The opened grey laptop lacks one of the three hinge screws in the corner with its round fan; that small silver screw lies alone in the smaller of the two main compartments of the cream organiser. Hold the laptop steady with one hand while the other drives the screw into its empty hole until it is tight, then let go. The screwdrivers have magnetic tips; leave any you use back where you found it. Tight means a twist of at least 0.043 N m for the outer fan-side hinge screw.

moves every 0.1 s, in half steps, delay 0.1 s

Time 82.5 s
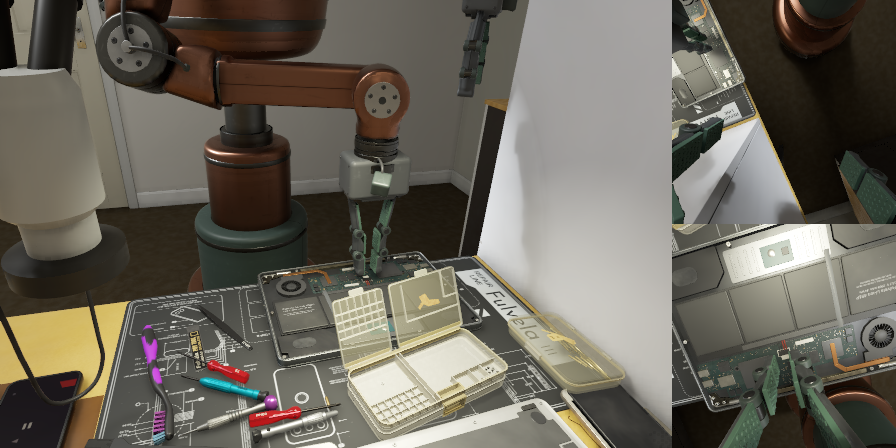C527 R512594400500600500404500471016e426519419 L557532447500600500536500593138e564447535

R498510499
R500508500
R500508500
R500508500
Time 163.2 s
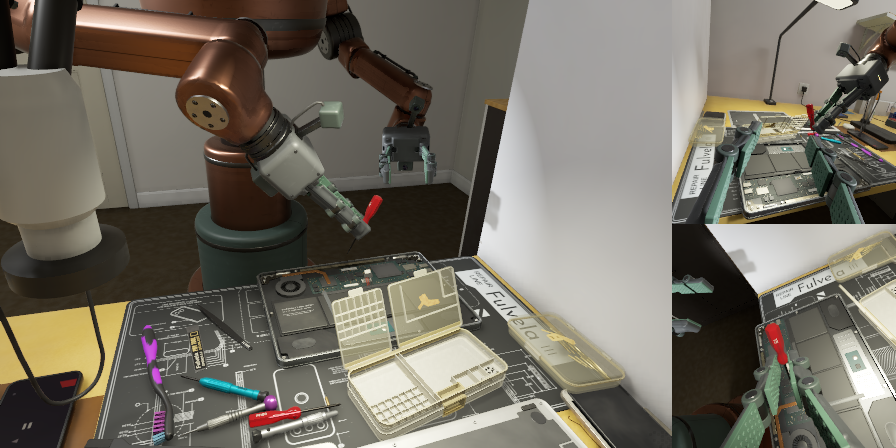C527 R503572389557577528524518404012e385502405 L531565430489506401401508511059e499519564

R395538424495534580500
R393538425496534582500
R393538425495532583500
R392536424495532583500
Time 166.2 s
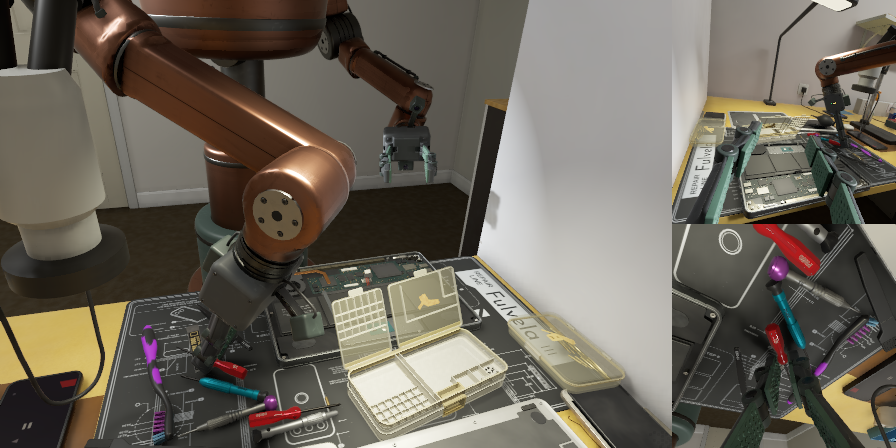C527 R460598350457588519459500409012e424499384 L531565430489505401401508512060e499519564

R500508500
R500506500
R500506500
R500506500
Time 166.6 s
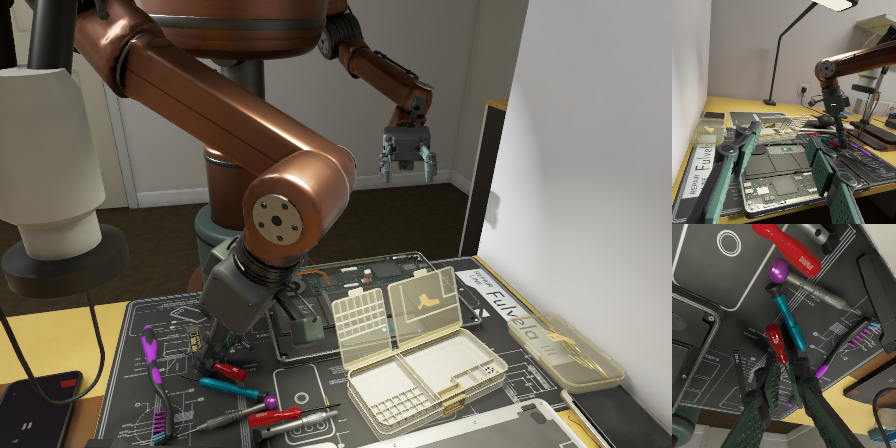C527 R461599350457588520459500409012e425499384 L531565430489505401401508512060e499519564

R499508502
R499510502
R500500500
hold
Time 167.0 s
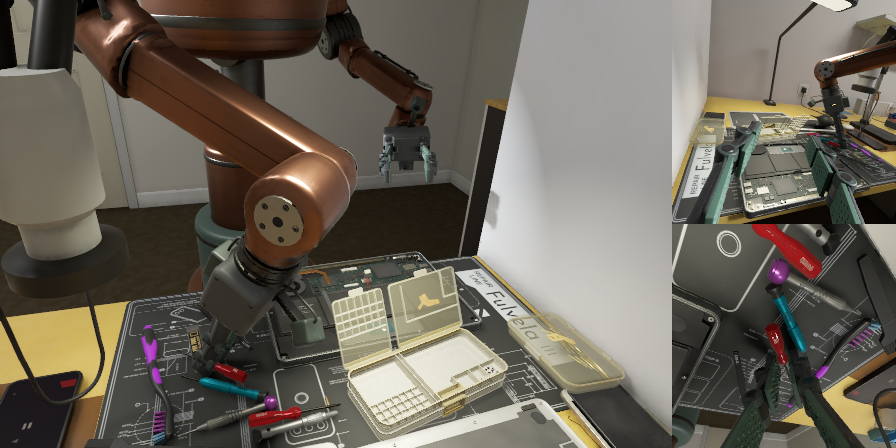C527 R461599350457588519459500409012e426499385 L531565430489505401401508512060e499519564

hold
hold
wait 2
R499498502
R499498502500500500510
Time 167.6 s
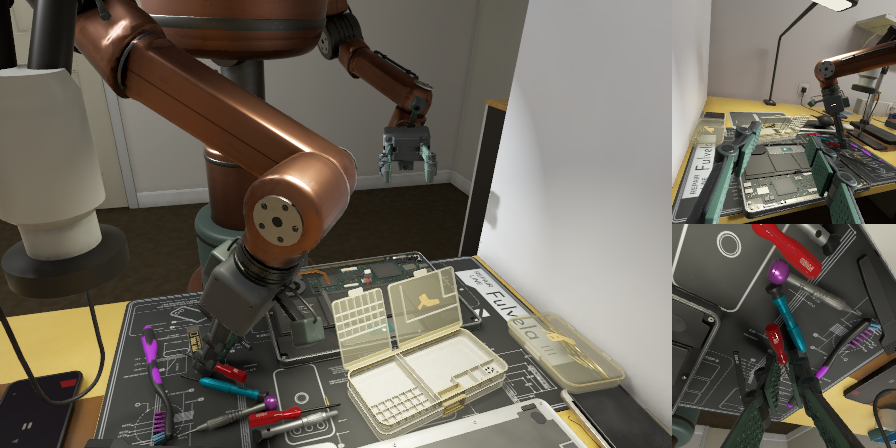C527 R461599350457588519459500409012e425499385 L531565430489505401401508512060e499519564

R499498502500500500506
hold
hold
hold
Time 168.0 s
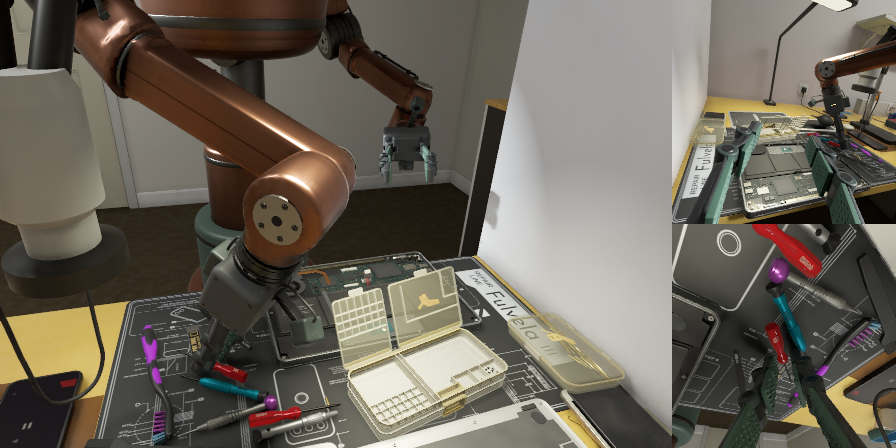C527 R460599350457588519459500409019e425499385 L531565430489505401401508512060e499519564

hold
R504492498
R507482498500500500481
R512462504
R513446516498502499500
R518434545495506493500
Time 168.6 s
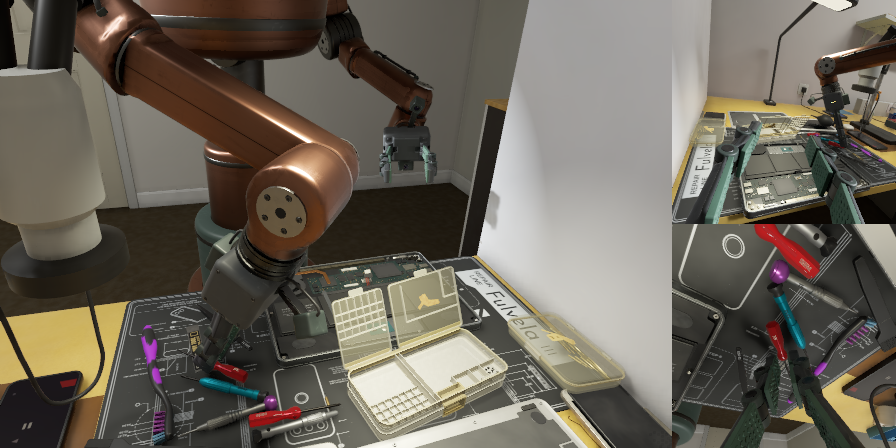C527 R462595351458588519459500409005e423498384 L531565430489505401401508512060e499519564

R527430572490514487500
R551442602480530474500
R580458618471544462500
R608474627465556451500
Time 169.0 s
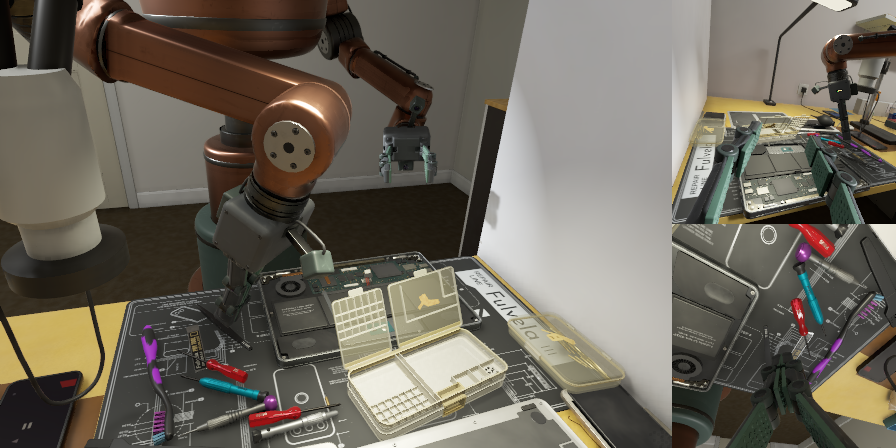C527 R468586363469594515449497414000e410500388 L531565430489505401401508512060e499519564

R626482628463564447500
R636490624468568454500
R643498619475570464500
R649504611483572479500
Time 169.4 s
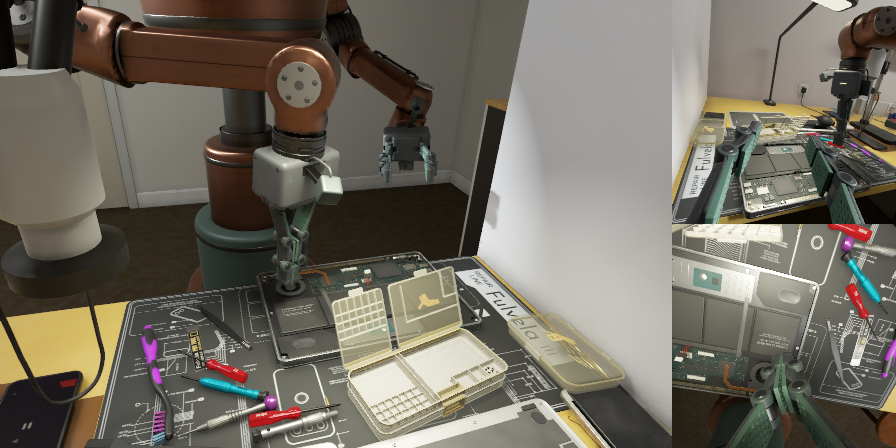C527 R485584379493600504427498432000e405507401 L531565430489505401401508512060e499519564

R648512603492570491500
R632520587495562496500
R605526571498548499500
R566528545498532499500
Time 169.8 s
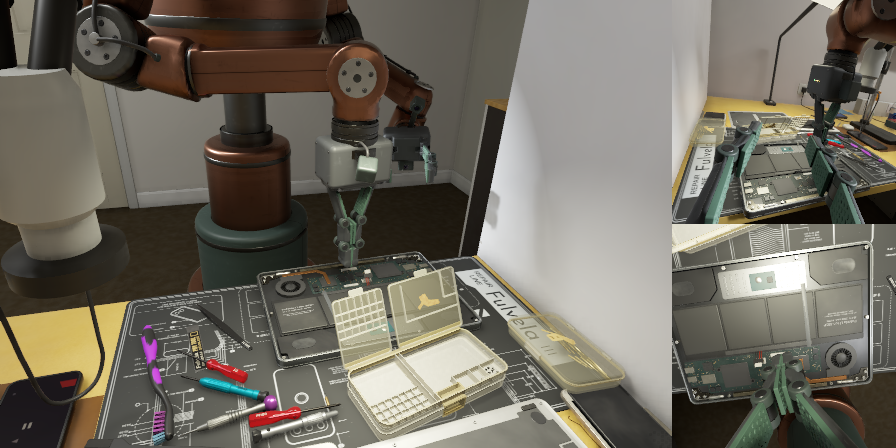C527 R508587395500600500406500465000e422518418 L531565430489505401401508512060e499519564

R536526526
hold
hold
hold
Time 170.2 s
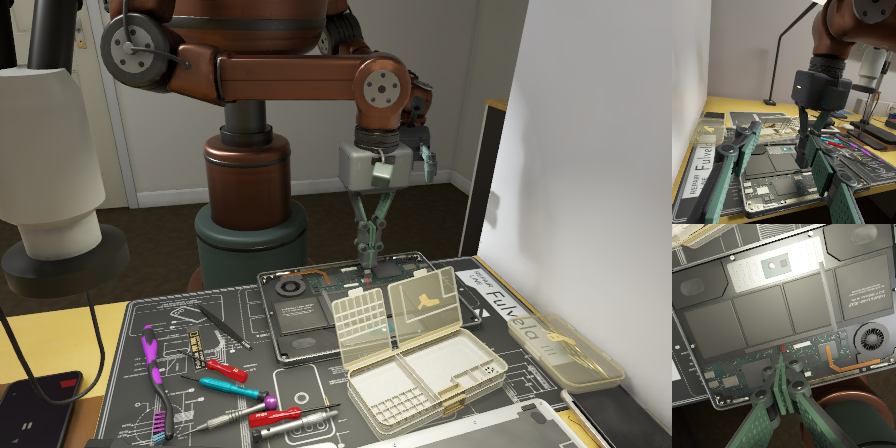C527 R512590398500600500404500472000e427519422 L531565430489505401401508512060e499519564

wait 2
R500500500
R499504502
R498510503
R499514504
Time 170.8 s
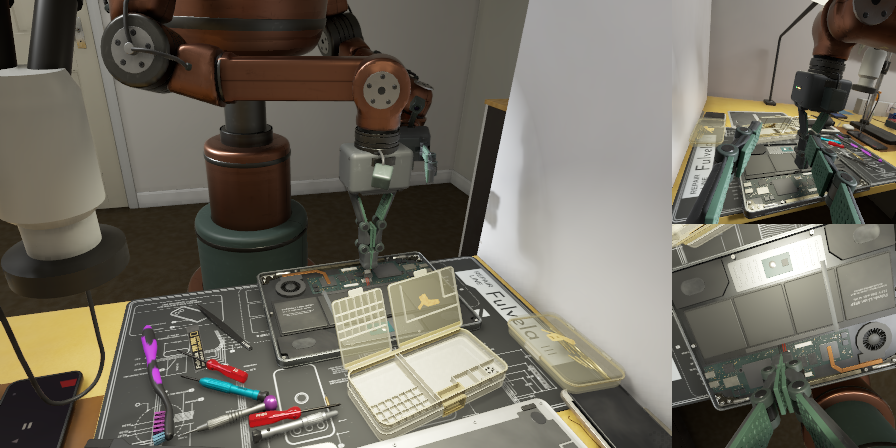C527 R512590398500600500404500472000e427519422 L531565430489505401401508512060e499519564

R498516506
R498514506
R498512506
R498510506
